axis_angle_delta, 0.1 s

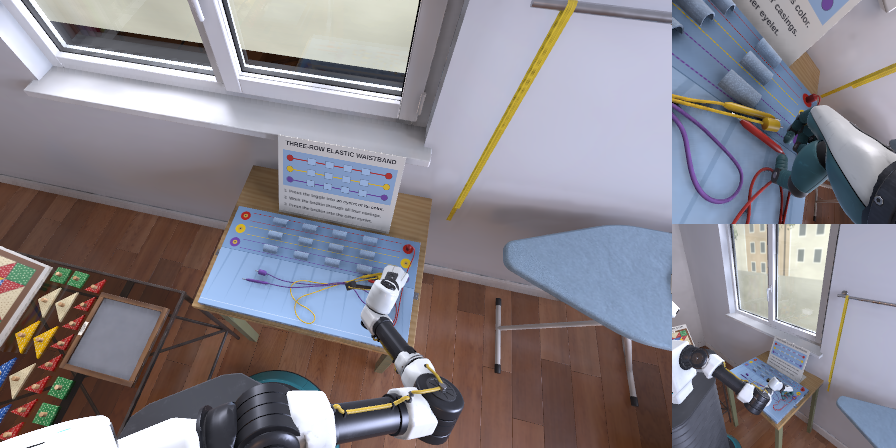R 280 -592 5, -13 -16 -98, 79 -62 0, 8, tips 17 30 107, 18 64 108, 6 43 74, -10 40 66, -21 39 59. Base. Camera -10 -294 1118, 45 -17 -88, -36 -93 -1

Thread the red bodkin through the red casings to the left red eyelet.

position: 0.1 0.1 -0.6; rotation: -0.78 -0.60 0.17 0.2; thumb: 0.0 0.1 0.1; index: 0.0 0.0 0.0; middle: 0.0 0.0 -0.1; ring: 0.0 0.0 0.0; little: 0.0 0.0 0.0
base: 0.0 0.0 0.0
